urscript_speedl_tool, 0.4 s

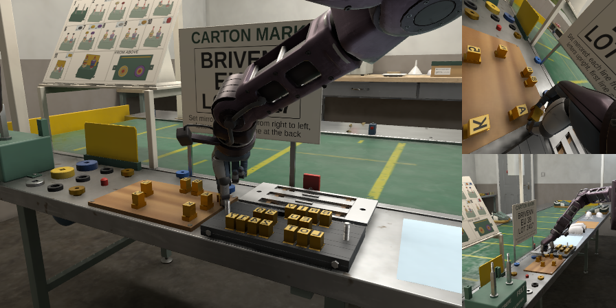R -17 229 610, -1 100 2, -13 -2 99, 16, tips 13 19 104, 13 59 106, 5 37 62, -8 34 55, -18 33 50. Base. Camera 242, 0 24 97, 100 1 0

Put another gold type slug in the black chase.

speedl(in_tool([0.000, 0.000, 0.000, 0.00, 0.00, 0.00]), a=5)
rq_move(255)
set_thumb([0.003, 0.016, -0.004])
set_index([0.002, -0.021, -0.006])
set_middle([0.000, 0.000, -0.004])
set_ring([0.000, 0.000, -0.004])
set_little([0.000, 0.000, -0.003])
set_base([0.000, 0.000, 0.000])
